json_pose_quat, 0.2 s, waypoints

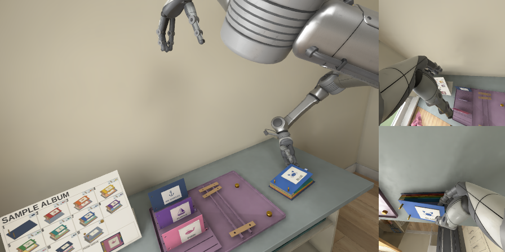R 403 -277 67, -36 92 -15, -11 -21 -97, 25, tips 15 30 134, 25 71 135, 7 72 135, -11 72 131. L 691 73 706, 0 0 -100, -100 0 0, 104, tips 9 10 133, 25 -112 135, 6 -113 135, -11 -113 131. Base. Camera 379 609 690, 51 -77 -38, -86 -48 -18
{"right": {"position": [0.403, -0.277, 0.067], "rotation": [0.626, -0.756, -0.072, 0.179], "gripper": 0.025, "thumb": [0.015, 0.030, 0.134], "index": [0.025, 0.071, 0.135], "middle": [0.007, 0.072, 0.135], "ring": [-0.011, 0.072, 0.131]}, "left": {"position": [0.691, 0.073, 0.706], "rotation": [0.000, 0.707, -0.707, -0.002], "gripper": 0.104, "thumb": [0.009, 0.010, 0.133], "index": [0.025, -0.112, 0.135], "middle": [0.006, -0.113, 0.135], "ring": [-0.011, -0.113, 0.131]}, "base": [0.000, 0.000, 0.000]}

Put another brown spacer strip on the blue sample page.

{"right": {"position": [0.403, -0.272, 0.067], "rotation": [0.579, -0.790, -0.068, 0.188], "index": [0.026, 0.071, 0.135]}, "left": {"position": [0.691, 0.074, 0.706], "rotation": [0.000, 0.707, -0.707, -0.001]}}
